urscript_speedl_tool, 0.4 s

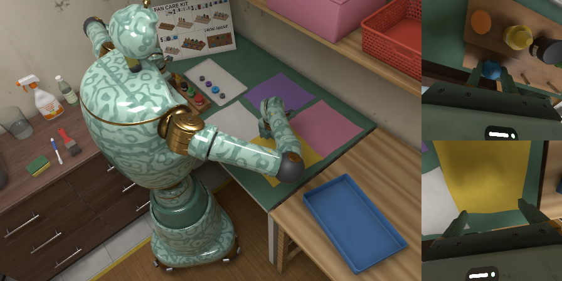R 88 1115 818, 0 100 0, 60 0 -80, 110. L -404 1193 1284, 1 100 0, 69 -1 -73, 38. Base. Camera 1237, -11 79 61, 99 14 0

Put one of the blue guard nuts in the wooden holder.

speedl(in_tool([0.000, 0.000, 0.000, 0.00, 0.00, 0.00]), a=5) # right
rq_move(0) # right
speedl(in_tool([0.000, 0.000, 0.033, 0.00, 0.00, 0.00]), a=5) # left
rq_move(175) # left
set_base([0.000, 0.000, 0.000])
